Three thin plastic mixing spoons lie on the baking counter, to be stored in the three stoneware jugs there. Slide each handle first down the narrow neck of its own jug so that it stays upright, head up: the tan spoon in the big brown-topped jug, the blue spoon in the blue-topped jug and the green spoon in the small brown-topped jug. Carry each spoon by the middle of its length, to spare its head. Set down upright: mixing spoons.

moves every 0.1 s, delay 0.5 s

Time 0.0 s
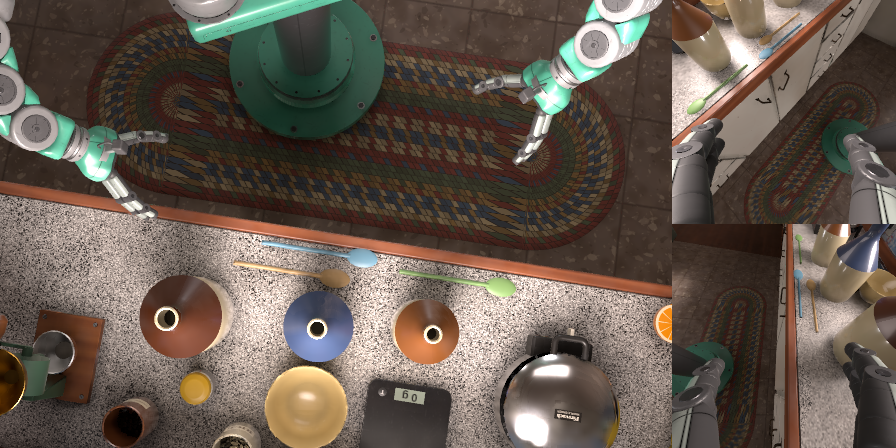C584 R424799304563575479489482402126t500425646i512574647m488574647e386722377 L583797327451581467451505587126t500575645i512426647m488426647e598723408

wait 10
R504502498t500506500i500494500m500494500
R508504495t500512500i500489500m500489500
R515507492499501501500i500489500m500489500
R522510488499502503500t500510499i500490499m500490499
R530514484498503505500t500507500i500489500m500489500
R535516480496505508500t500506500i500489500m500489500
R540518478494506509500t500505500i500488500m500488500
R542519478494506510500t500506500i500489499m500489499
R542519477494507510500t500507500i500489495m500489495
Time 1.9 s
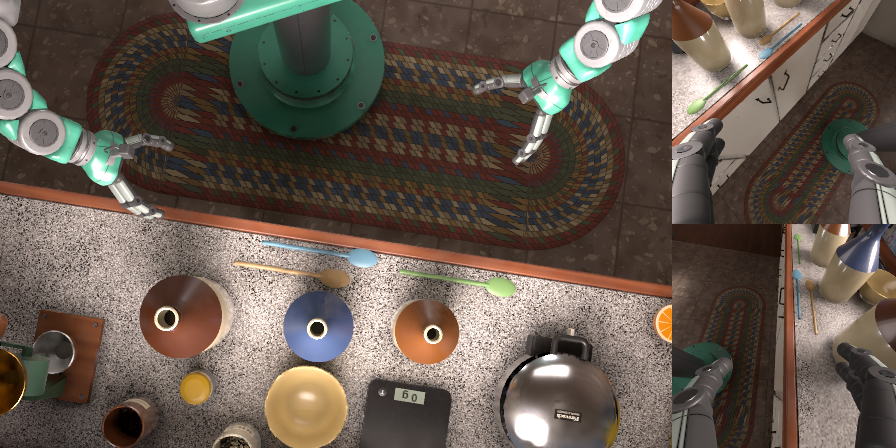C584 R428801302563575478489481402112t500435646i512564647m488564647e387723375 L583797327451581467451505587126t500575645i512426647m488426647e598723408

R542519477494507510500t500508500i500488490m500488490
R542519478494506510500t500509500i500487485m500487485
R542519478494506510500t500509496i500489488m500489488
R541519478493507510500t500509493i500490493m500490493
R538519478493507510500t500509490i500490498m500490498
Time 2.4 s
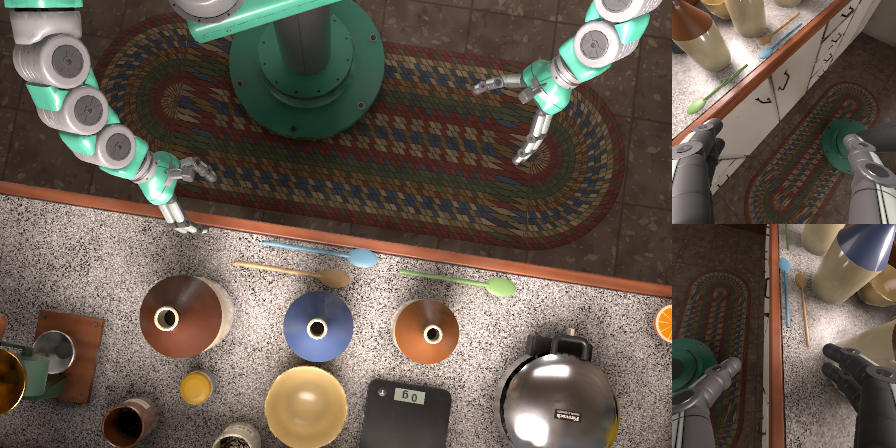C584 R447810291549581469484473405087t500444646i512548647m488548647e407721367 L583797327451581467451505587126t500575645i512426647m488426647e598723408

R532518481494506509500t500511486i500494499m500494499
R525517485496504507500t500511490i500494500m500494500
R516512489496503505500t500509494i500496500m500496500
R508507493497502503500t500507498
R504504497t500505500
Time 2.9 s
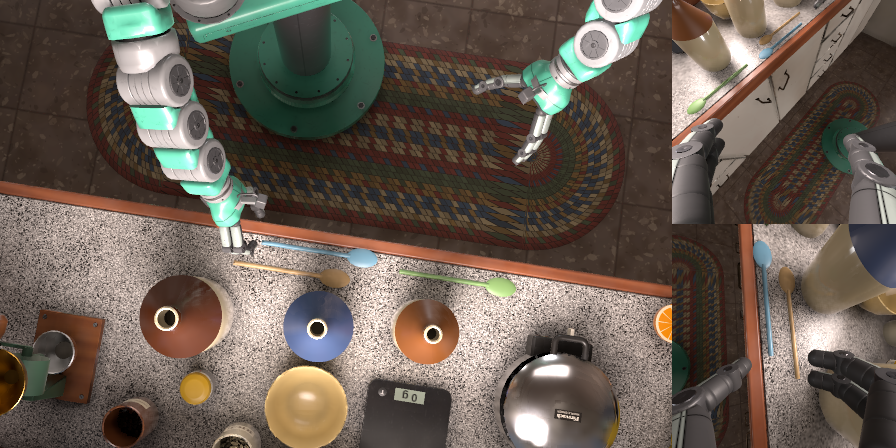C584 R470821279529585456480461410055t500457643i512530631m488530631e439722358 L583797327451581467451505587126t500575645i512426647m488426647e598723408

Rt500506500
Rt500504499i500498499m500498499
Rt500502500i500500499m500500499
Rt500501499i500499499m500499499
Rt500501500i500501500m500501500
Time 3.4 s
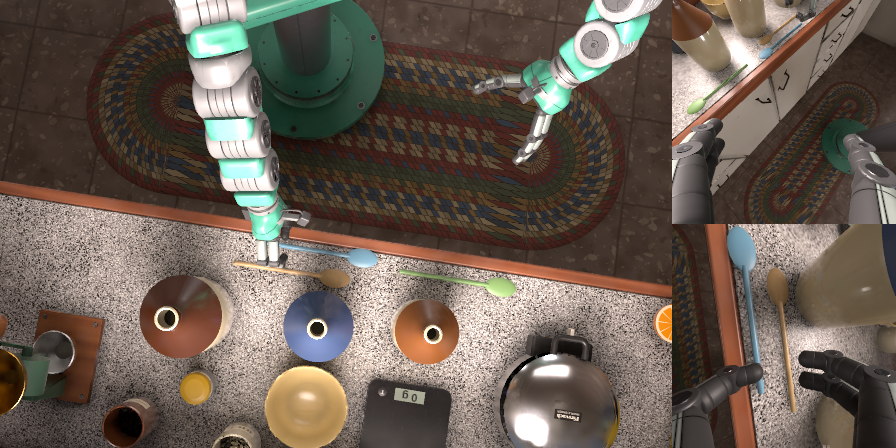C584 R481828271516584448479452415032t500472630i512521631m488521631e463728354 L583797327451581467451505587126t500575645i512426647m488426647e598723408

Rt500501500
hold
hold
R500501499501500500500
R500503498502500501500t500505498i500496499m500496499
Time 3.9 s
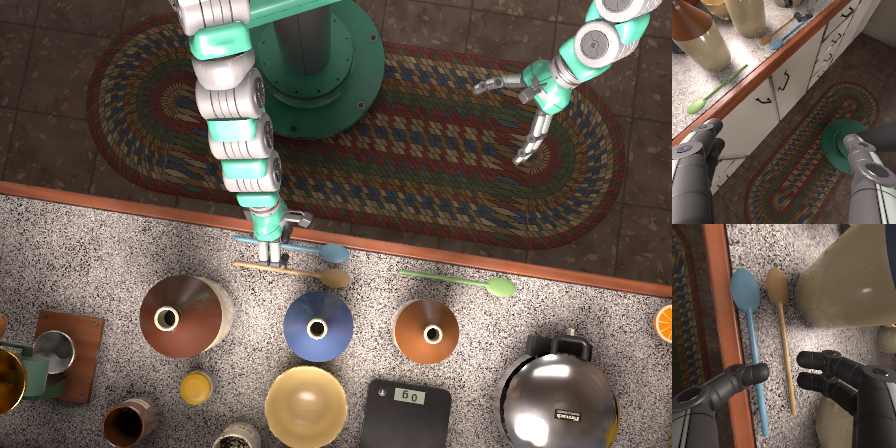C584 R481829271515584448478452415026t500477629i512520630m488520630e463729354 L583797327451581467451505587126t500575645i512426647m488426647e598723408

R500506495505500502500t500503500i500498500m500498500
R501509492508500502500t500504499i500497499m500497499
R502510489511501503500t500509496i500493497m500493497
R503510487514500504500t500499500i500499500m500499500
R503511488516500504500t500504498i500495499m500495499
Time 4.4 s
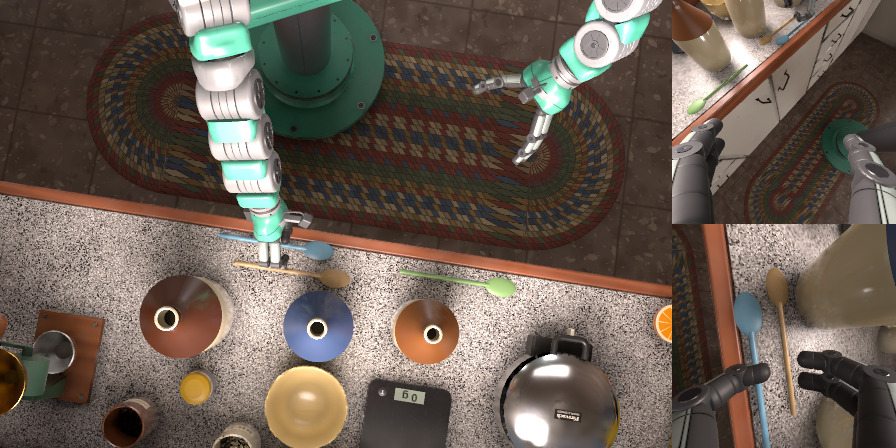C584 R481829270515584449479452415025t500478629i512521630m488521630e463729354 L583797327451581467451505587126t500575645i512426647m488426647e598723408

R502512489517500504500t500496503i500502502m500502502
R502512490516500504500
R502514491516500504500
R501512493515500504500
R501511496512500503500
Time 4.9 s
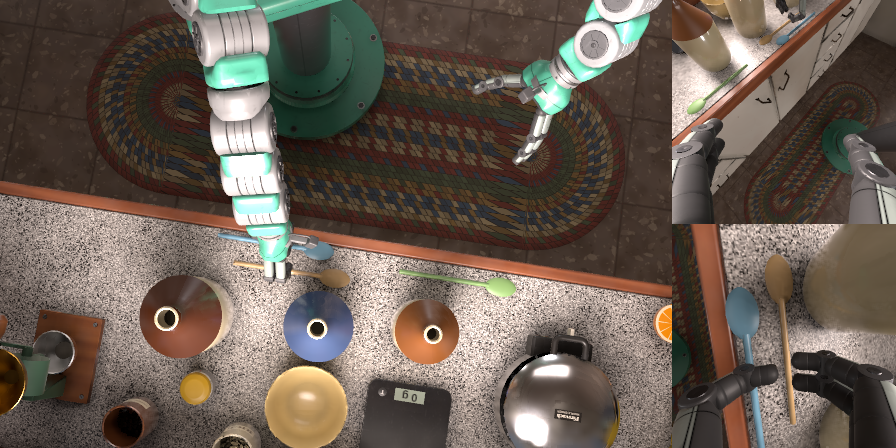C584 R482834266510594467481469407013t500485627i512515629m488515629e469733344 L583797327451581467451505587126t500575645i512426647m488426647e598723408

R500512498508500502500
R500511498
R500512500
R500508501
R500505501
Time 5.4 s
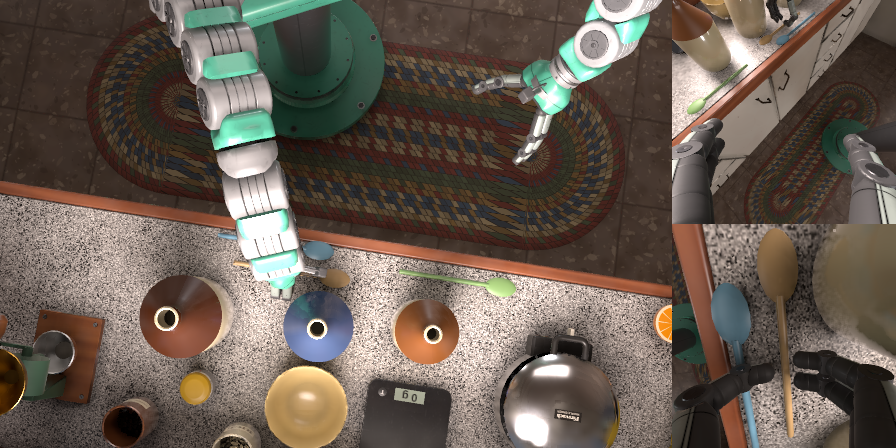C584 R483841262501600495482496402017t500482629i512517630m488517630e469745323 L583797327451581467451505587126t500575645i512426647m488426647e598723408

Ri500500501
Rm500500501
hold
Rt500500501m500501501
Rt500505501i500496501m500496501
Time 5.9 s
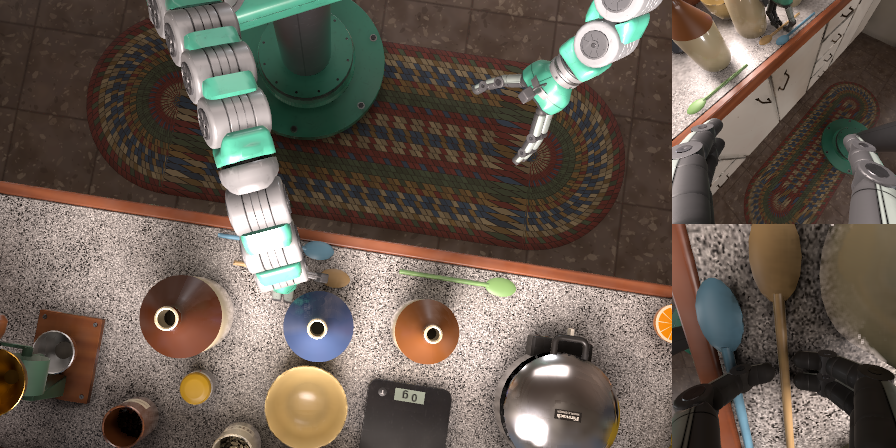C584 R483846262500600500482500402017t500482629i512517630m488517630e468751318 L583797327451581467451505587126t500575645i512426647m488426647e598723408

hold
Ri500496501
Rt500503500i500496500m500496500
Rt500503500i500496500m500496500
Rt500500501i500496501m500496501
Rt500499500i500500501m500500501
Rt500501498i500499499m500499499
Rt500504497i500497498m500498498
Rt500505497m500497498
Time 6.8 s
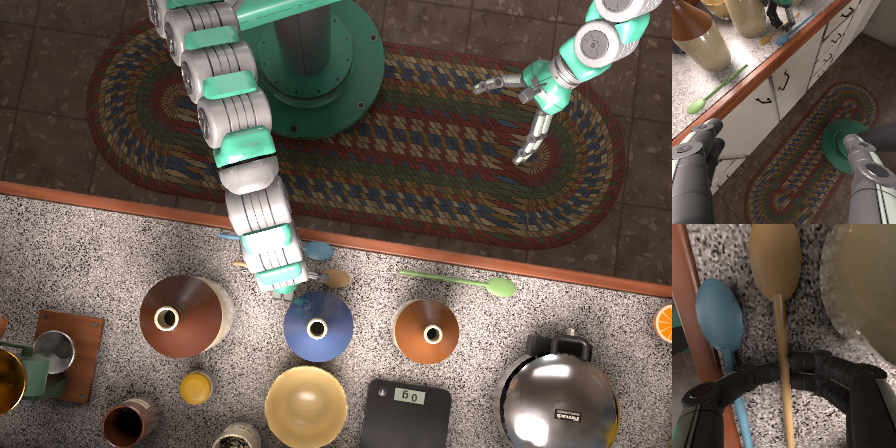C584 R483846262500600500482500402008t500487629i512512630m488513630e468751318 L583797327451581467451505587126t500575645i512426647m488426647e598723408

R500501501t500505498m500496499
R500498501
R500495500i500496499
R500492500t500505498i500495498
R499489500m500496498
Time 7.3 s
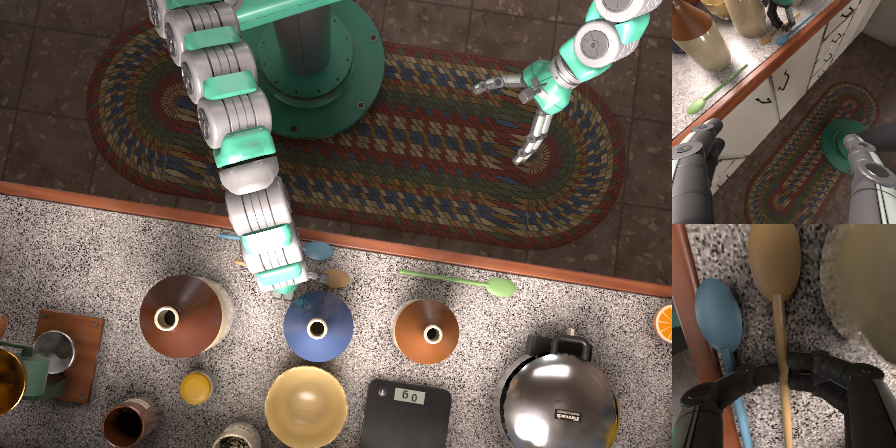C584 R483846261500600500482500402006t500488628i512510629m488511629e468751318 L583797327451581467451505587126t500575645i512426647m488426647e598723408

R499486500499500498500
R497481501497502495500
R495476502495504492500
R490471502493505489500
R486465501491506488500
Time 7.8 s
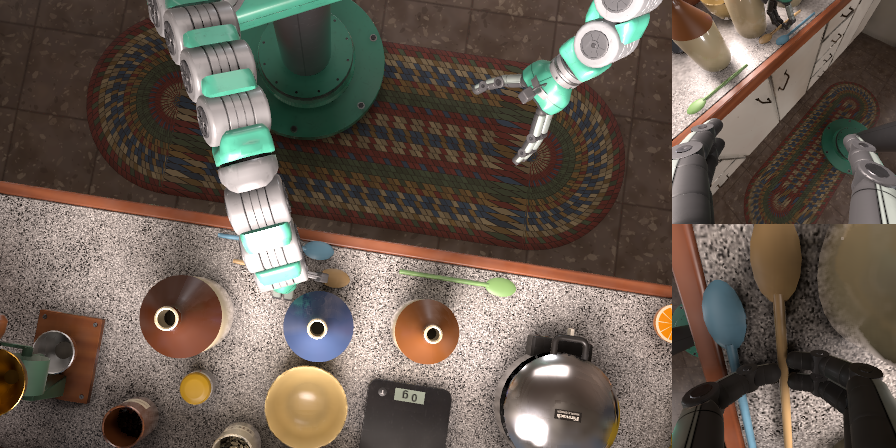C584 R483843262500600500482500402005t500488628i512510630m488510630e468750318 L583797327451581467451505587126t500575645i512426647m488426647e598723408

R483463503491507487500
R481461503490507486500
R479462503490506486500
R479462502491506486500
R478461500491507486500e461481527
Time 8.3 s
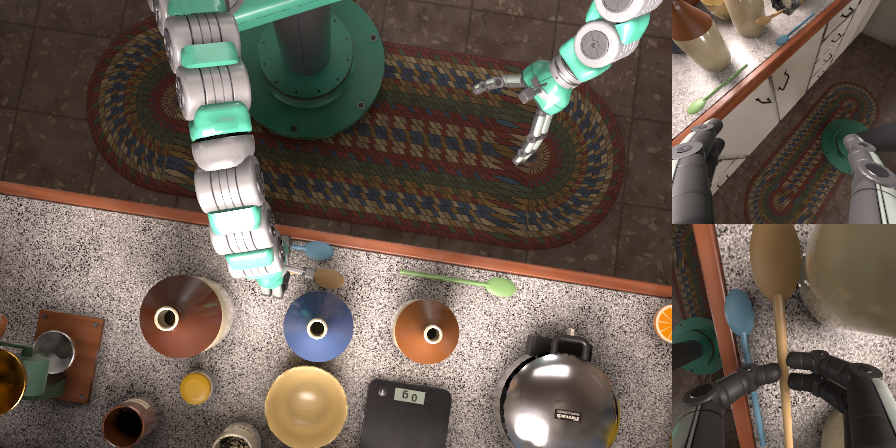C584 R480831262514599491476494403005t500489629i512510630m488510630e462739325 L583797327451581467451505587126t500575645i512426647m488426647e598723408

R477461500491507486500e461484527
R477462500491507486500
R477460498490507486500
R478462498490506486500
R479463498491506486500
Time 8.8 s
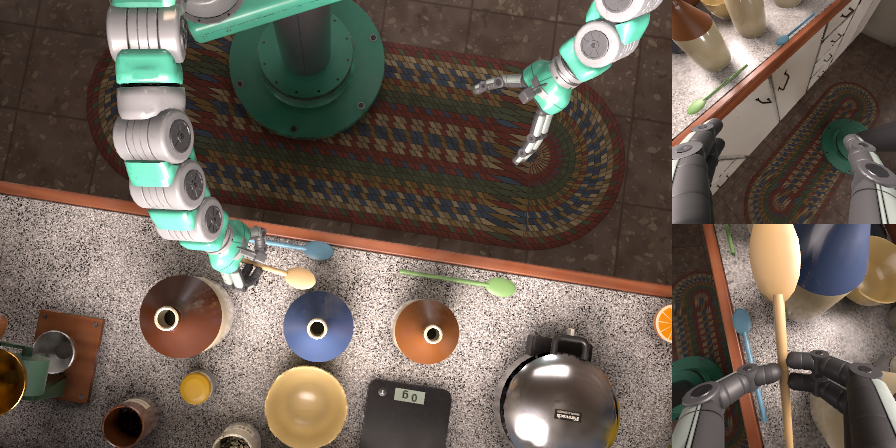C584 R469809263536588470461485409005t500489629i512510630m488510630e442724340 L583797327451581467451505587126t500575645i512426647m488426647e598723408

R479462496491507486500
R479462495490507486500
R481464494490506486500
R482465493491507486500
R483465492490507486500
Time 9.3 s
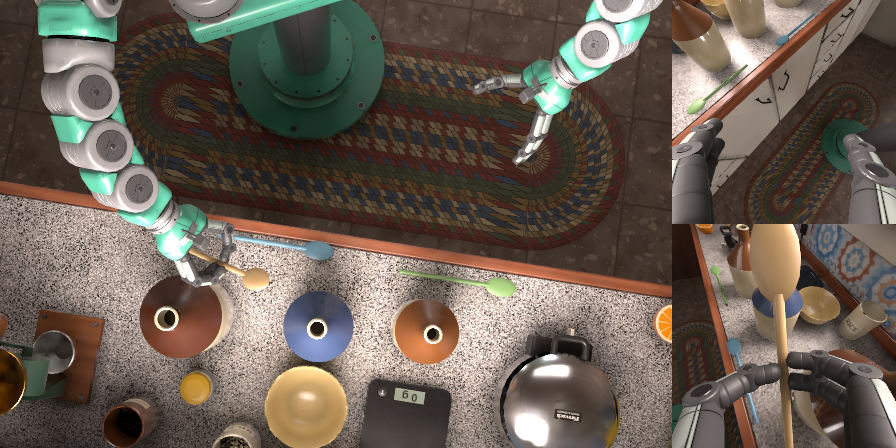C584 R458788262553569450446483418005t500489629i512510630m488510630e420718355 L583797327451581467451505587126t500575645i512426647m488426647e598723408

R484466492490507486500
R487468491490507486500
R489470489490507486500
R491474488490506486500
R493477487490507486500
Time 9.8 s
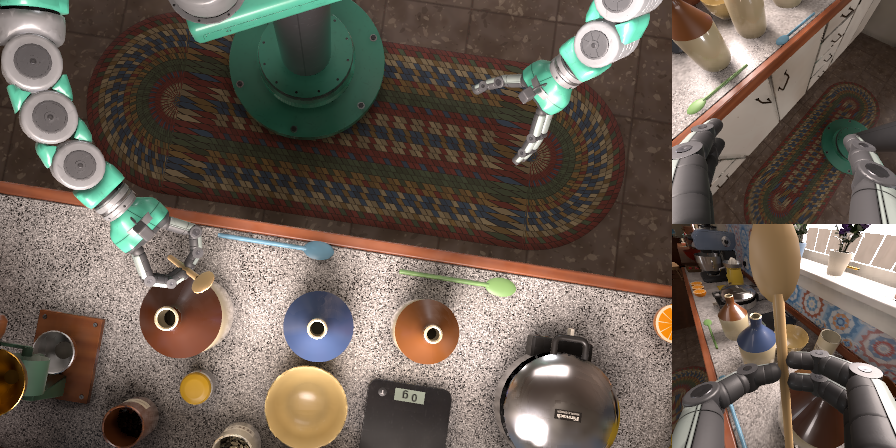C584 R447767258560543433431486429005t500489629i512510630m488510630e401720365 L583797327451581467451505587126t500575645i512426647m488426647e598723408

R497483489491506487500
R500488491493505490500
R502493493495504493500e496521496
R501496495496503495500e498515497
hold
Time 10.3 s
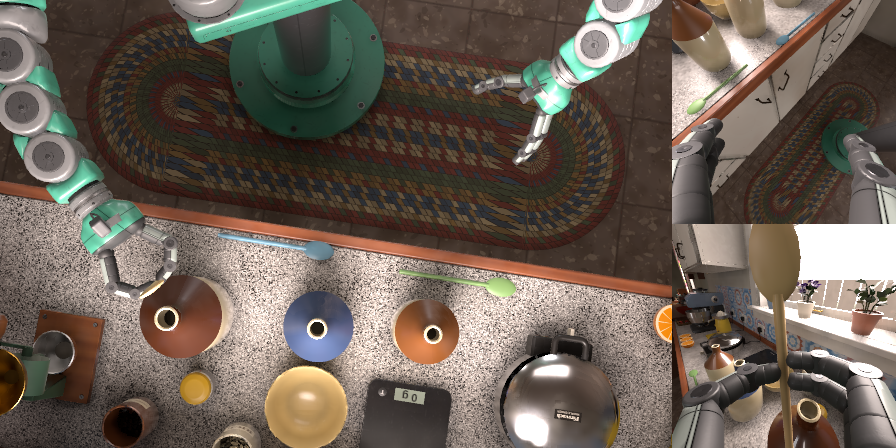C584 R440749252559514420420493440005t500489629i512510630m488510630e389730369 L583797327451581467451505587126t500575645i512426647m488426647e598723408

R501500499499501499500
hold
hold
R499500499
R497500496
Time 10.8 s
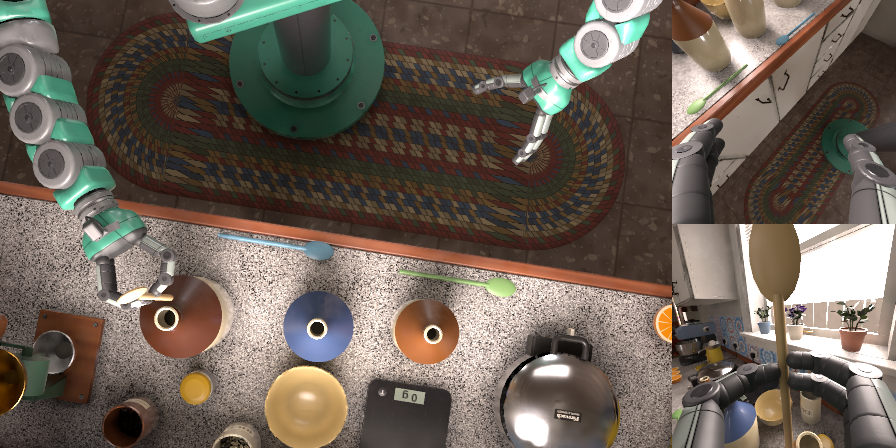C584 R440744248554497416416500446005t500489629i512510630m488510630e384742367 L583797327451581467451505587126t500575645i512426647m488426647e598723408

R496501491501500500500
R493504483e506492486
R492507479501500500500e508491482
R494511484e504499485
R497515491e500506490
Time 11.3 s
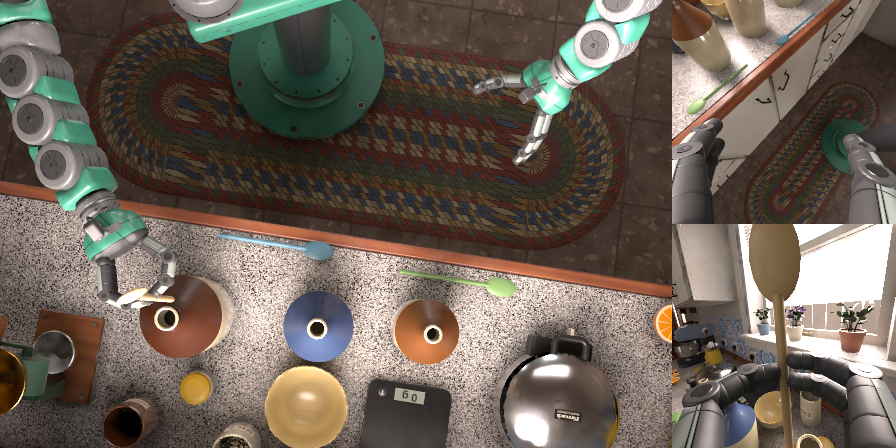C584 R440744247553496415415500447005t500489629i512510630m488510630e384744367 L583797327451581467451505587126t500575645i512426647m488426647e598723408

R499514497e498508496
R500514499e498508498
R500516500e497509498
R500521500e496511498
R500527501e495514497
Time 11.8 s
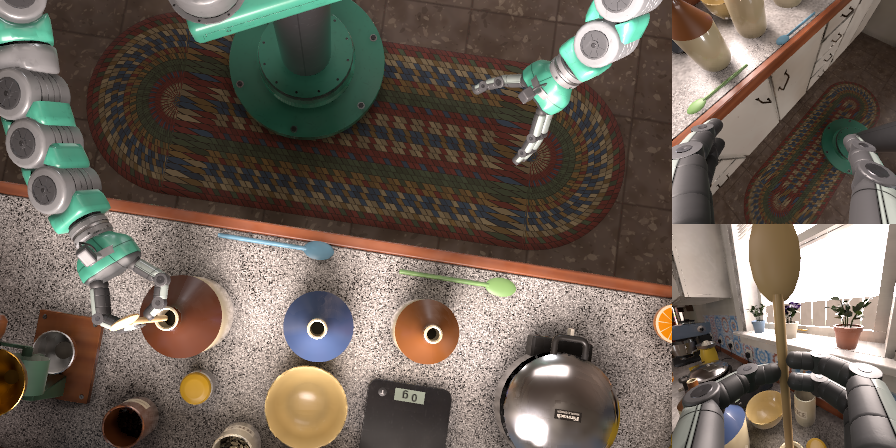C584 R437748239553498415415501447005t500489629i512510630m488510630e387741360 L583797327451581467451505587126t500575645i512426647m488426647e598723408

R499532502501500500500e493517497
R498533502e493516497
R499531502e495513496
R498522502e496508497
R498513501e498503498
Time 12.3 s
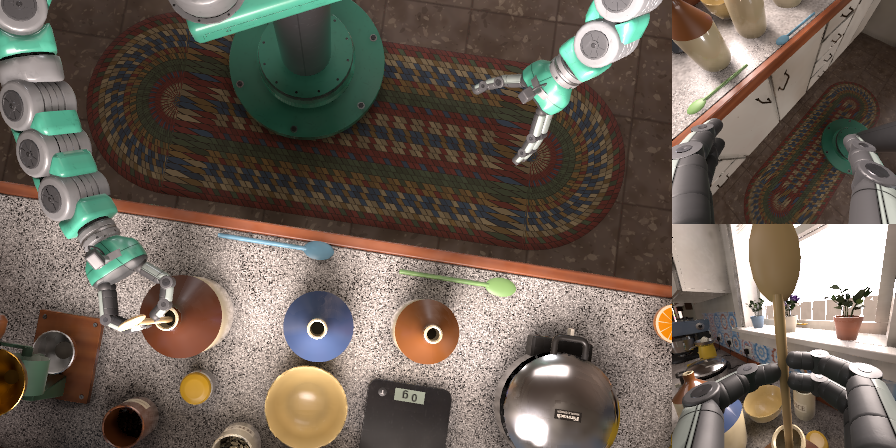C584 R437758239553497415415501447005t500489629i512510630m488510630e385746358 L583797327451581467451505587126t500575645i512426647m488426647e598723408

R499507500e499500498
hold
hold
hold
Rt500502499i500497499m500497499
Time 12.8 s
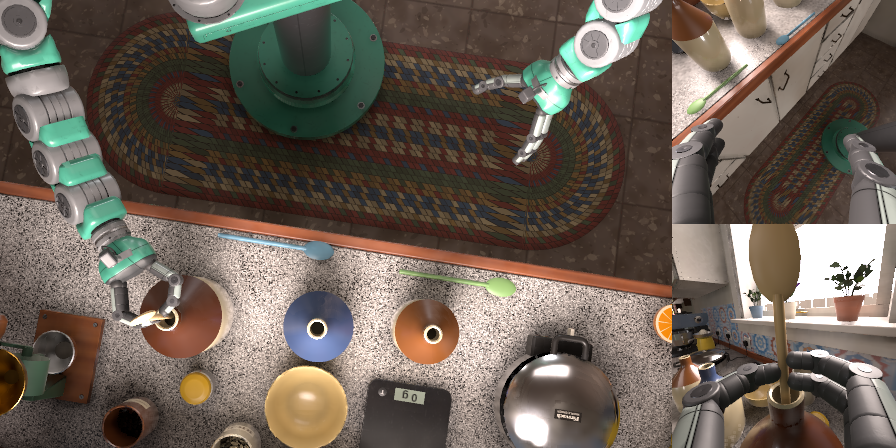C584 R436773240553498415415501447005t500489629i512510630m488510630e382755357 L583797327451581467451505587126t500575645i512426647m488426647e598723408

Rt500501500i500499500m500499500
Rt500499500i500501500m500501500
Rt500498500i500502500m500502500
Rt500498499i500503499m500503499
Rt500497500i500503500m500503500
Rt500492500i500509500m500509500
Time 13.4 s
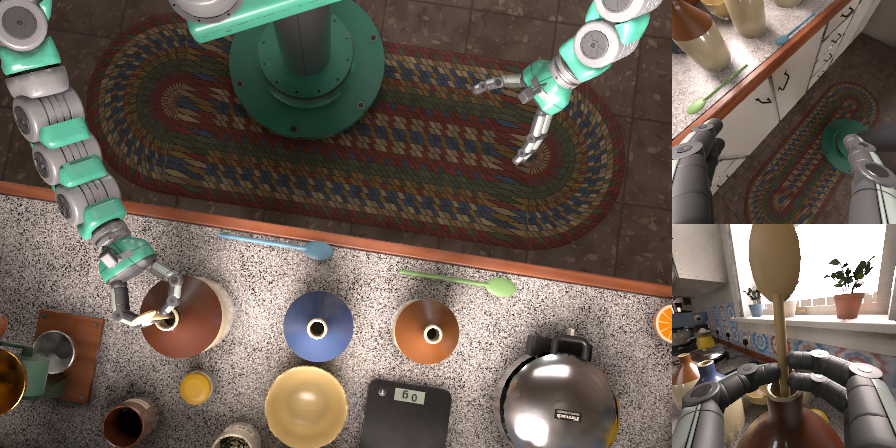C584 R436774240553498415415501447005t500488629i512510630m488510630e382755356 L583797327451581467451505587126t500575645i512426647m488426647e598723408

Rt500486501i500514501m500513501
Rt500487501i500514500m500513500
Ri500509500m500509500
hold
hold
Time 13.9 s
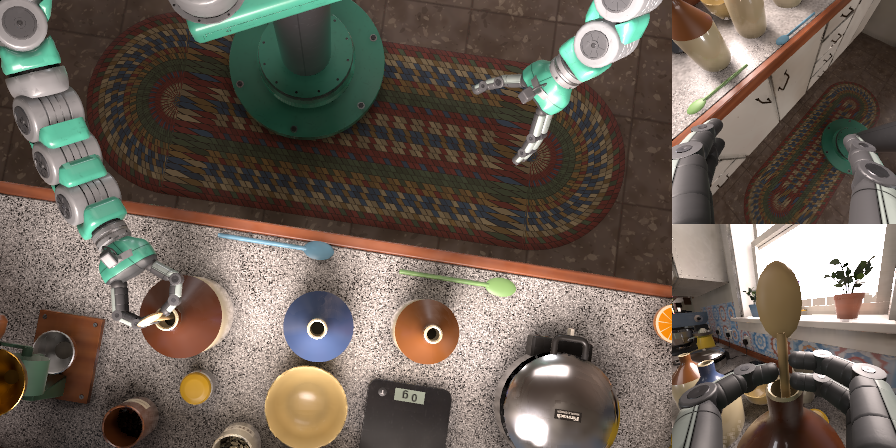C584 R436774240553498415415501447010t500486629i512513630m488513630e382755356 L583797327451581467451505587126t500575645i512426647m488426647e598723408

hold
hold
hold
hold
R498499505t500496499i500504500m500504500
